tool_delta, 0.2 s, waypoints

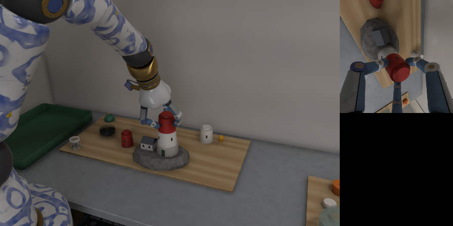R -23 427 827, 24 91 33, 87 -35 34, 44, tips 0 -27 144, 26 17 146, -26 18 145. Base. Camera 571, -1 44 90, 100 2 0

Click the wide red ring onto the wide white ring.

R498499507500500500485t500526488i465478477m534476477 B500500500
